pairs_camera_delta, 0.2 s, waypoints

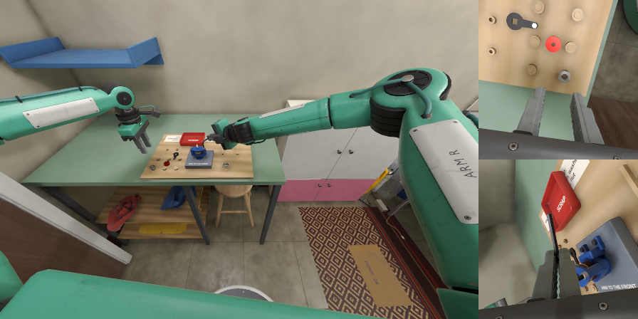R -123 -96 685, -71 0 71, 40 82 40, 4. L -373 -49 637, 0 72 70, 0 70 -72, 30. Camera 536, 0 -72 -70

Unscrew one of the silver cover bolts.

R: position x=+2 y=+0 z=-1 rotation rx=-0.1 ry=+2.2 rz=+2.0 grip=-4 | L: position x=+8 y=-10 z=+7 rotation rx=-0.1 ry=-0.1 rz=+0.1
